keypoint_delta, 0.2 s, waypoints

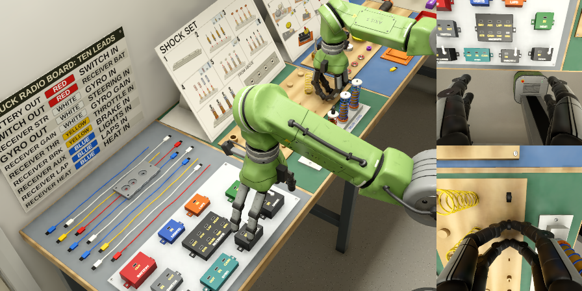R 250 888 1131, 0 100 0, 81 0 -59, 3, tips 19 -9 147, 18 9 147, -18 6 147, -18 -5 147. L 28 758 616, 0 100 0, 61 0 79, 126, tips 18 74 147, 18 -74 147, -18 -74 147, -18 74 147. Base. Camera 910, -6 69 72, 100 8 0

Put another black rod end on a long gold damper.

R500500500504499497497499503t500523487i500469480m500471481r500529479 L500500499499500501499500501 B500500500
